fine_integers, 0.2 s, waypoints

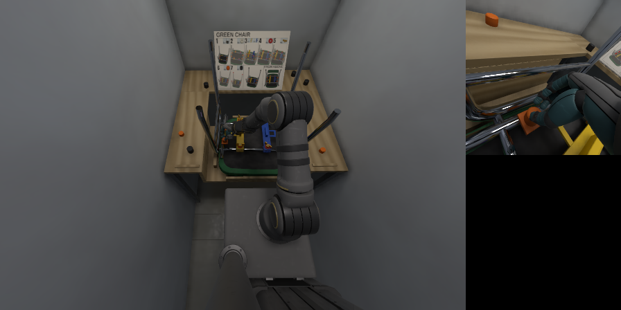R 495 204 123, -16 29 -94, 87 50 1, 12, tips 12 26 105, 20 50 106, 5 52 105. Base. Head 0 62. Camera 3 158 834, 47 0 -88, 0 -100 0
49491,20450,12277,-14186,-24632,-2550,1211,1247,2625,10469,2009,5012,10569,543,5180,10513,0,0,0,-17,10819

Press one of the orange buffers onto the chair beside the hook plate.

49506,20473,12181,-14844,-25700,-1315,458,1245,3010,10469,2004,4775,10560,543,4834,10512,-4,0,0,-20,10819
